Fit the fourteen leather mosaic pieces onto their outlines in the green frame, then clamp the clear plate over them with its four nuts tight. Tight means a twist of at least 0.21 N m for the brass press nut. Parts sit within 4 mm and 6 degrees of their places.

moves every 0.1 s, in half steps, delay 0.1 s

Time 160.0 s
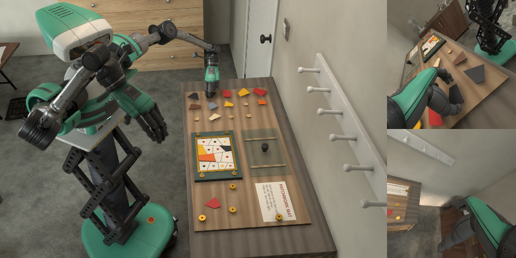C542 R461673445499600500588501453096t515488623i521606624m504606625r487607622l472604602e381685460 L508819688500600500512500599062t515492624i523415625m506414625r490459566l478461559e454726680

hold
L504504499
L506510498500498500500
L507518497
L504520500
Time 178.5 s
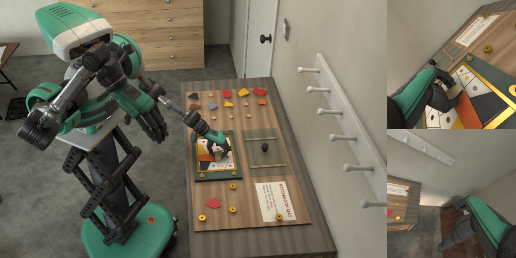C542 R461673445499600500588501453096t515488623i521606624m504606625r487607622l472604602e381685460 L515818565505600499401505512030t515476624i524432625m507431626r490460564l479461557e438785638

Li500497500
Li500498500m500498500
Lt500501500r500500501l500500501
Lr500500502
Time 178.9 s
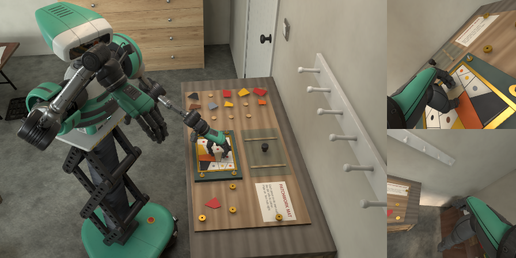C542 R461673445499600500588501453096t515488623i521606624m504606625r487607622l472604602e381685460 L515818565505600499401505512034t515477624i524429625m507428626r490460565l478461558e438785638

Li500499500l500500502
Lt500501500
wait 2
L500490500t500506500i500494500m500494500
L501480502t500507500i500493500m500493500
L501464508
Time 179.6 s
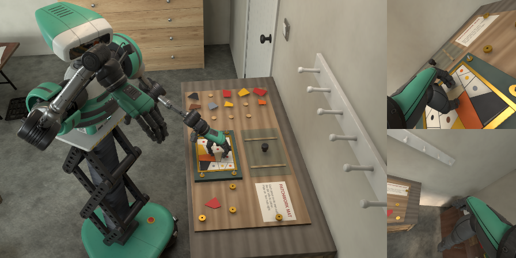C542 R461673445499600500588501453096t515488623i521606624m504606625r487607622l472604602e381685460 L515817565505600499401505512041t515481624i524425625m507425626r490460566l478461560e439784638

L503454523501500502500
L508462563
L512480605
L514494632501500502500
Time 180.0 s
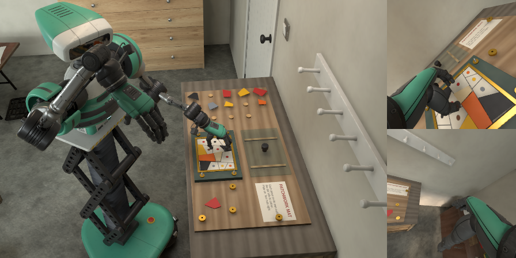C542 R461673445499600500588501453096t515488623i521606624m504606625r487607622l472604602e381685460 L516810577504600499401505512049t515485624i524421625m507421626r490460566l478461560e438782647

L516498638e469456599
L516498638
L516498636501502502500
L516498636
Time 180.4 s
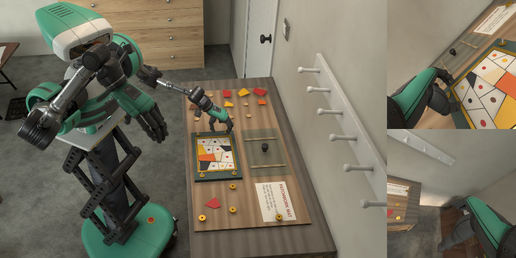C542 R461673446499600500588501453096t515488623i521606624m504606625r487607622l472604602e381685460 L520810602504600499401504512049t515485624i524421625m507421626r490460566l478461560e431772666

L518498637
L518500637
L516500638
L516500638503500501500
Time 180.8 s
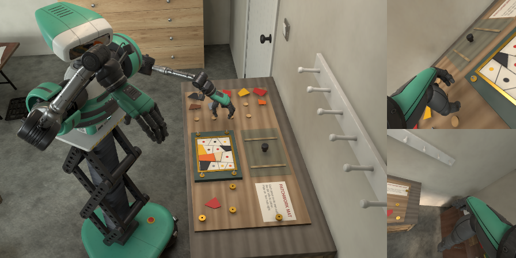C542 R460673445499600500588501453096t515488623i521606624m504606625r487607622l472604602e381685460 L524810630503600499401503513049t515485624i524421625m507421626r490460566l478461560e422764676

L519498639
L518498637501500502500
L516498638
L516498638501500502500
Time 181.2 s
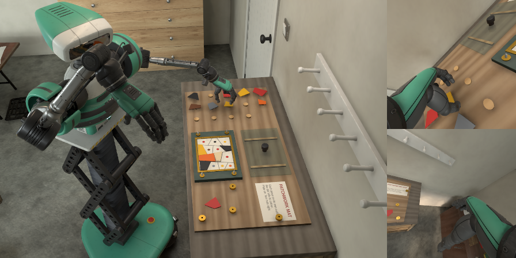C542 R460673445499600500588501453096t515488623i521606624m504606625r487607622l472604602e381685460 L528809662502600499401502513049t515485624i524421625m507421626r490460566l478461560e420758681

L518500635
L516512621
L513526598503500501500
L506538558
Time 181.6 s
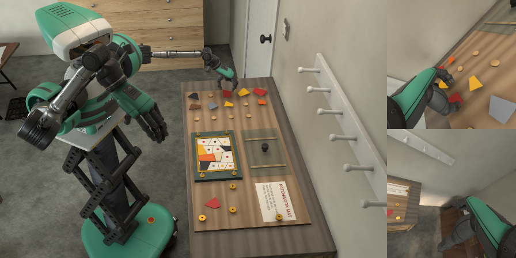C542 R460673445499600500588501453096t515488623i521606624m504606625r487607622l472604602e381685460 L531812687501600499401501513049t515485624i524421625m507421626r490460566l478461560e425756681

L503538523
L499530503
L499520498
hold
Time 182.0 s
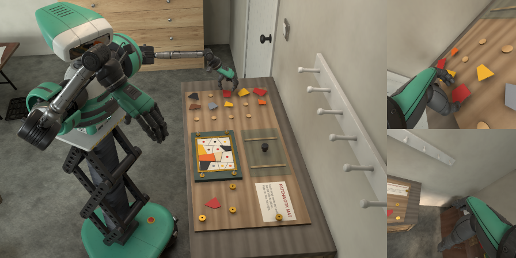C542 R461673445499600500588501453096t515488623i521606624m504606625r487607622l472604602e381685460 L532818690501600500401501513049t515485624i524421625m507421626r490460566l478461560e426757680

hold
L500500500501500502500
hold
hold
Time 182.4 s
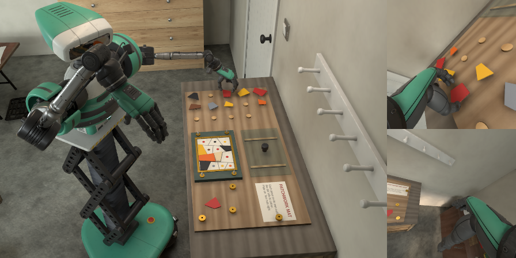C542 R461673445499600500588501453096t515488623i521606624m504606625r487607622l472604602e381685460 L532819690500600500401500513049t515485624i524421625m507421626r490460566l478461560e427757680

L499506498500496500500
L497514499499494498500
L497522499
L497524499500498500500
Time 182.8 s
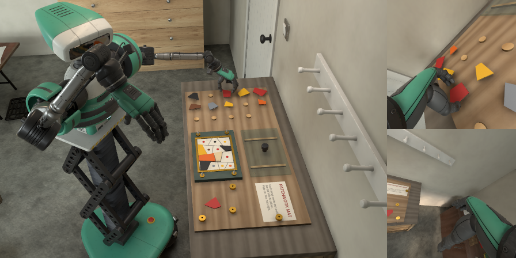C542 R460673445499600500588501453096t515488623i521606624m504606625r487607622l472604602e381685460 L531821690501600500401501511049t515485624i524421625m507421626r490460566l478461560e426758680

L500520500
L500514500
hold
hold
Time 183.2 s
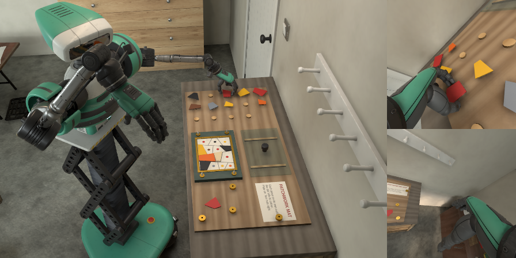C542 R461673445499600500588501453096t515488623i521606624m504606625r487607622l472604602e381685460 L532825690500600500401500510049t515485624i524421625m507421626r490460566l478461560e427759679

hold
Lt500495500i500505500m500505500
hold
Lt500495500i500505500m500506500
Lt500501500i500505500m500502500
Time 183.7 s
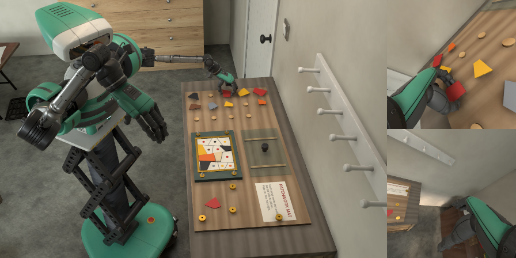C542 R461673445499600500588501453096t515488623i521606624m504606625r487607622l472604602e381685460 L531824690500600500401500510041t515482624i524425625m507425626r490460566l478461560e427759679

Lt500498500i499500500
Lr500500499l501500499
Lt501496500i500499500m500501499l501500498
Li500501500r500500498
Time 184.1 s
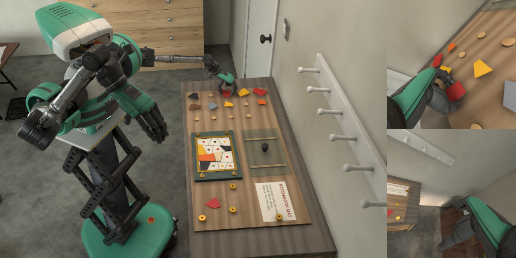C542 R460673445499600500588501453096t515488623i521606624m504606625r487607622l472604602e381685460 L531824690500600500401500510041t515482624i524425625m507426625r490460565l479461558e427759679

hold
hold
L500492500
L500480500
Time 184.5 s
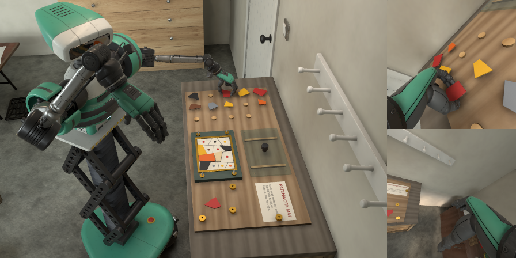C542 R461673445499600500588501453096t515488623i521606624m504606625r487607622l472604602e381685460 L531824690500600500401500510041t515482625i524425625m507426625r490460564l479461558e427759679

L500462500
L500448494500502500500
L490442465500514500500e483482516
L479446431500530500500e476484514
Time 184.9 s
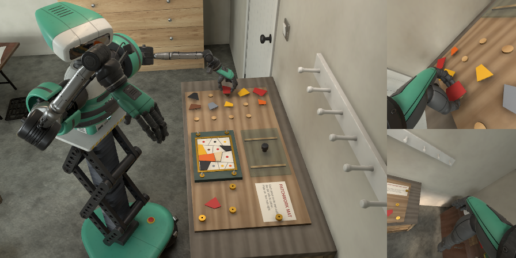C542 R461673445499600500588501453096t515488623i521606624m504606625r487607622l472604602e381685460 L530813686500600501401500517041t515482625i524425625m507426625r490460564l479461558e424756681

L468466399498546501500
L462486379498554501500
L459500372498558501500
L459502370499560503500
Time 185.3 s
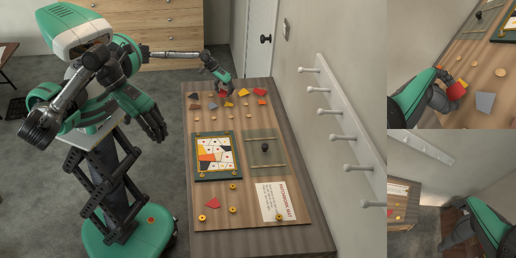C542 R460673445499600500588501453096t515488623i521606624m504606625r487607622l472604602e381685460 L523810665501600501412501547041t515482625i524425625m507426625r490460564l479461558e419756682

L458502368499560503500e505496502
L460500367498560501500e516494502
L458500368498560501500e526494500
L461500369498560501500e536494498
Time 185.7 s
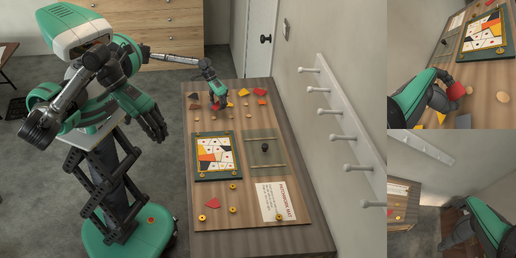C542 R460673445499600500588501453096t515488623i521606624m504606625r487607622l472604602e381685460 L514810635500600501443499582041t515482625i524425625m507426625r490460564l479461558e422755682

L459500370498560501500e548492496
L461500369496560501500
L461500369496560501500
L459502372498558501500
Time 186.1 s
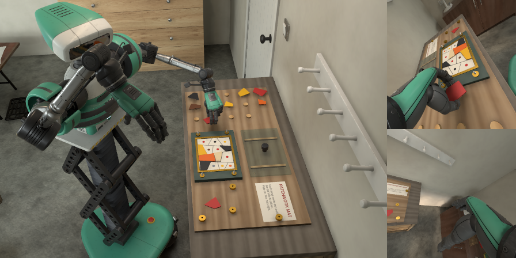C542 R460673445499600500588501453096t515488623i521606624m504606625r487607622l472604602e381685460 L506810611500600500477500597041t515482625i524425625m507426625r490460564l479461558e434753681

L463506386498554501500
L469512402498546501500
L481522437498528501500
L492530469497514499500
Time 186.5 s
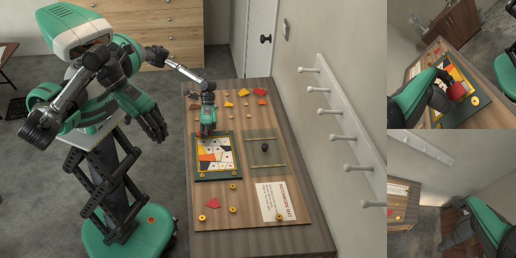C542 R461673445499600500588501453096t515488623i521606624m504606625r487607622l472604602e381685460 L499814591500600501509499600041t515482625i524425625m507426625r490460564l479461558e445757673

L499526492
L500518500
L500508500
hold
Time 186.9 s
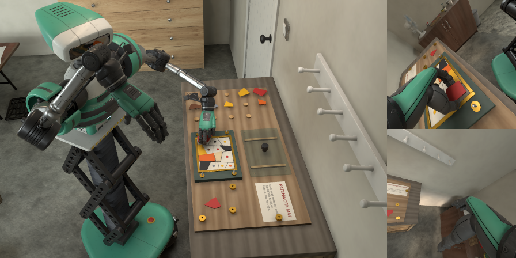C542 R460673445499600500588501453096t515488623i521606624m504606625r487607622l472604602e381685460 L499817591500600500511500599041t515482625i524425625m507426625r490460564l479461558e444759672

hold
hold
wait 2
L499502503
L499506503501498502500
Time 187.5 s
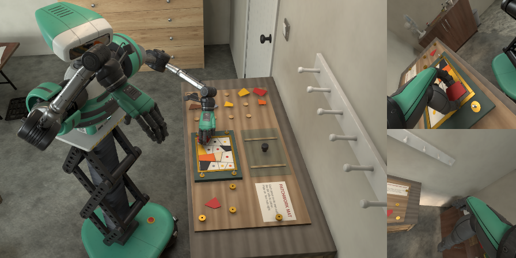C542 R461673445499600500588501453096t515488623i521606624m504606625r487607622l472604602e381685460 L499817591501600499511501599041t515482625i524425625m507426625r490460564l479461558e444759672

L498508501
L498506501
L500502500502500499500
hold
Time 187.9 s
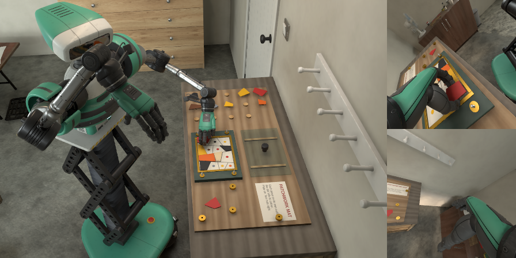C542 R461673445499600500588501453096t515488623i521606624m504606625r487607622l472604602e381685460 L499819591500600500510500600041t515482625i524425625m507426625r490460564l479461558e444760671

L500500500
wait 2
Lt500499500i500501500m500501500
Lt500499500i500501500m500501500
Lt500501500i500499500m500499500
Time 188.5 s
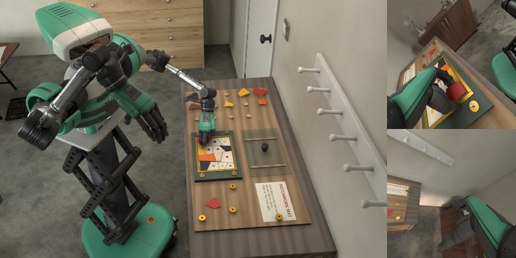C542 R461673445499600500588501453096t515488623i521606624m504606625r487607622l472604602e381685460 L499819591500600501510499600042t515482625i524425625m507425625r490460564l479461558e444760671

Lt500502500i500498500m500498500
Li500497500m500498500
Li500498500m500498500
Lr500500501l500500501
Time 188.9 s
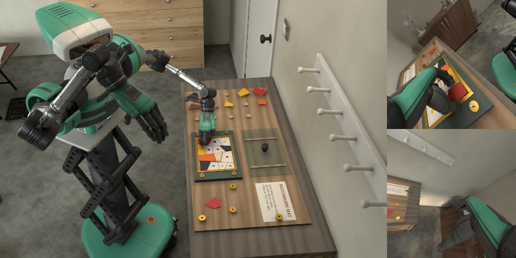C542 R461673445499600500588501453096t515488623i521606624m504606625r487607622l472604602e381685460 L499819591500600501510499600046t515484625i524423625m507423625r490460564l479461558e444760671

Lr500500502
Ll500500502
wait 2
L500492500t500505500i500495500m500495500
L500482500
L500466504
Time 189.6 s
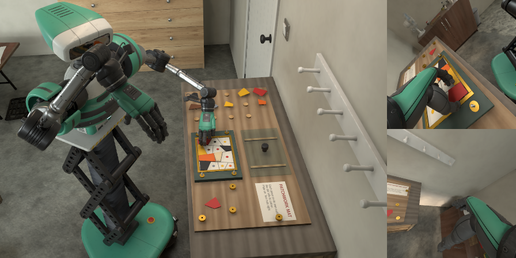C542 R461673445499600500588501453096t515488623i521606624m504606625r487607622l472604602e381685460 L499816591500600501510499600055t515488625i524418625m507418625r490460566l479461560e445759672

L501458514500496500500i500499500
L507464551500486500500
L512478588498478501500
L516490614500472500500e437474542
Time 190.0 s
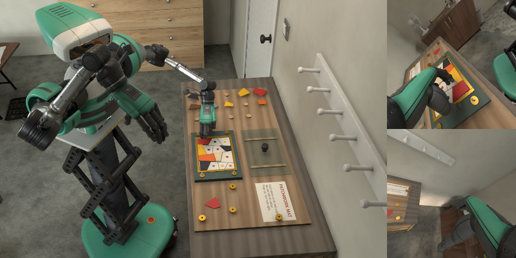C542 R461673445499600500588501453096t515488623i521606624m504606625r487607622l472604602e381685460 L501810604500600500499500600056t515489625i524418625m507418625r490460566l479461560e441752679

L518496624500468500500e428496529
L517500629501466502500
L520500630501466502500
L520500630503466501500
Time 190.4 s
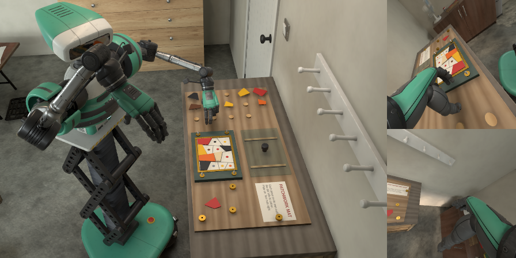C542 R460673445499600500588501453096t515488623i521606624m504606625r487607622l472604602e381685460 L505810627500600499478501597056t515489625i524418625m507418625r490460566l479461560e426752683

L520502630502466499500
L518502631502466499500e467502503
L518504626502468499500
L515516606503472501500
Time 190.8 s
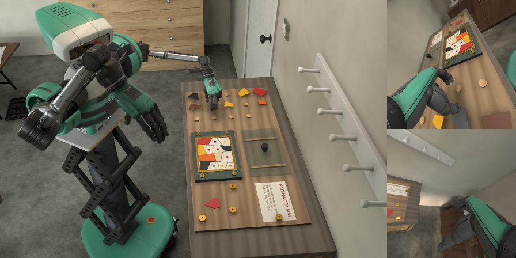C542 R460673445499600500588501453096t515488623i521606624m504606625r487607622l472604602e381685460 L509810656500600499453501588056t515489625i524418625m507418625r490460566l479461560e419753684

L510532580501480502500
L507538545502488499500
L502536516
L501528502
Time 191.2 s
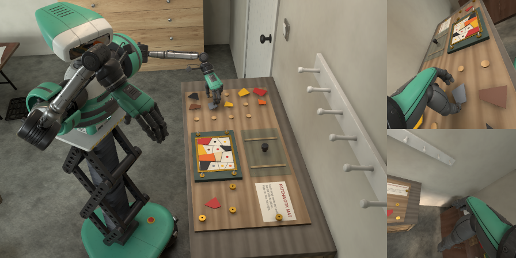C542 R461673445499600500588501453096t515488623i521606624m504606625r487607622l472604602e381685460 L511817664500600500447500585056t515489625i524418625m507418625r490460566l479461560e418755683

L500518500500500500500
hold
hold
hold
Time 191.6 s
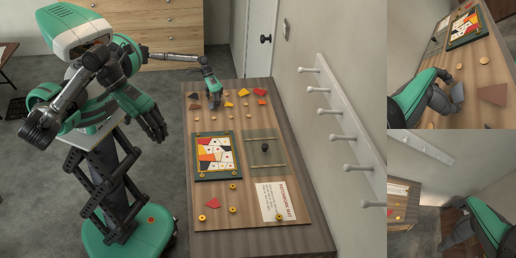C542 R461673445499600500588501453096t515488623i521606624m504606625r487607622l472604602e381685460 L511819664500600500447500585056t515489625i524418625m507418625r490460566l479461560e419756682

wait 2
L499506498500498500500
L499514498500494500500
L499520498
L500520500
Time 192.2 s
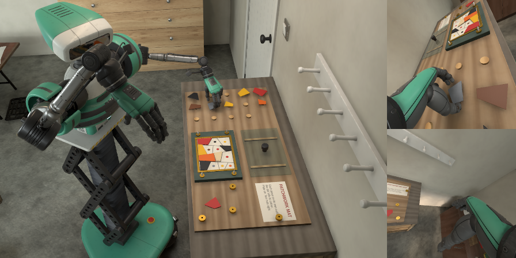C542 R460673445499600500588501453096t515488623i521606624m504606625r487607622l472604602e381685460 L510822664500600500444500583056t515489625i524418625m507418625r490460566l479461560e418757682

L500516500
L500510500
L500506500
hold
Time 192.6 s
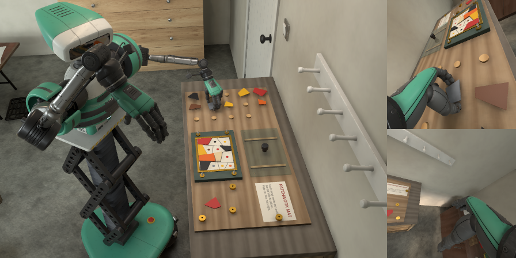C542 R461673445499600500588501453096t515488623i521606624m504606625r487607622l472604602e381685460 L511824664500600500444500583056t515489625i524418625m507418625r490460566l479461560e419758681

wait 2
Lt500495500i500505500m500505500
hold
Lt500495500i500505500m500505500
Lt500500499i500505500m500505500
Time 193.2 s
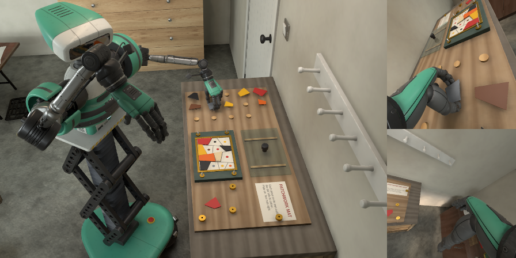C542 R461673445499600500588501453096t515488623i521606624m504606625r487607622l472604602e381685460 L511824664500600500444500583049t515485625i524422626m507422625r490460566l479461560e419758681

Lt500499500i500501500m500501500
Lt500498500r500500499l500500499
Ll500500498
Lt500496500i500501500m499501500r500500498
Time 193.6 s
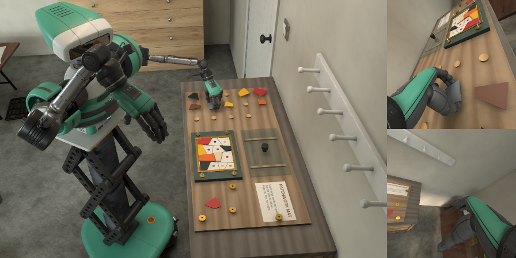C542 R461673445499600500588501453096t515488623i521606624m504606625r487607622l472604602e381685460 L511824664500600500444500583048t515486625i524423626m507422626r490460565l478461558e419758681

hold
hold
L500492500
L500482500
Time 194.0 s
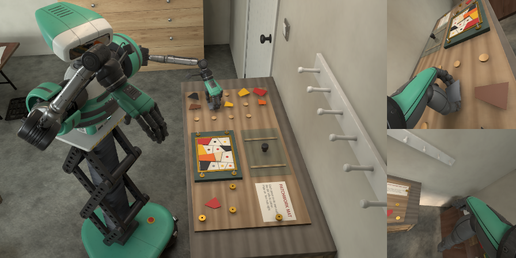C542 R461673445499600500588501453096t515488623i521606624m504606625r487607622l472604602e381685460 L511823664500600500444500583048t515485625i524422626m506422626r490460564l478461558e419758681

L500466500e496484510
L500452494
L500442468500504500500
L501444437500508500500
